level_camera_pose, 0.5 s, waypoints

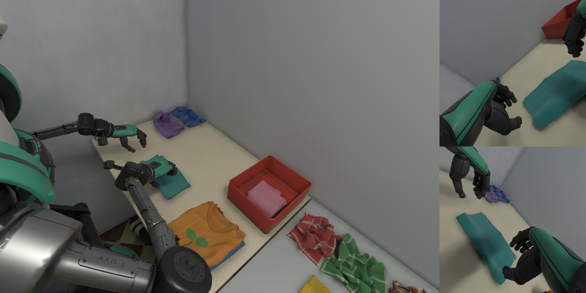R -173 612 537, 10 97 22, 36 -24 90, 44, tips 15 17 124, 21 77 125, 3 77 125, -13 77 122, -27 79 110. L -309 606 702, 21 97 16, -78 26 -57, 30, tips 15 -24 124, 21 -70 125, 4 -69 125, -12 -70 121, -27 -73 109. Base. Camera 707, 5 63 77, 100 -8 0
R457653384510597522536476590044t500500500i500500500m500500500r500500500l500500500 L423652426521597516422526443030t500500500i500500500m500500500r500500500l500500500 B500500500

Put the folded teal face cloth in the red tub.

R455650391501599514499486599055t500494500i500505500m501505500r500505499l500505500 L424646435516598512422520440030i500501500m500501500
